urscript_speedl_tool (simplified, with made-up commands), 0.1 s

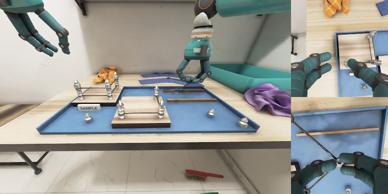R 180 128 371, 0 100 0, 100 0 -1, 4, tips 0 -13 131, 12 7 131, -12 9 131. L -263 7 324, 4 89 45, 99 0 -10, 29, tips 0 23 145, 12 -23 147, -12 -22 146. Base. Head -1 28. Camera 202, 0 46 89, 100 0 0

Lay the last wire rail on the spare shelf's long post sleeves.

right: speedl(in_tool([-0.074, -0.059, -0.121, 0.02, -0.01, 0.58]), a=5)
right: rq_move(255)
right: set_thumb([0.000, 0.000, 0.000])
right: set_index([0.000, 0.000, 0.000])
right: set_middle([0.000, 0.000, 0.000])
left: speedl(in_tool([0.000, 0.000, 0.000, 0.00, 0.00, 0.00]), a=5)
left: rq_move(197)
left: set_thumb([0.000, 0.000, 0.000])
left: set_index([0.000, 0.000, 0.000])
left: set_middle([0.000, 0.000, 0.000])
set_base([0.000, 0.000, 0.00])
set_head([0.00, 0.00])
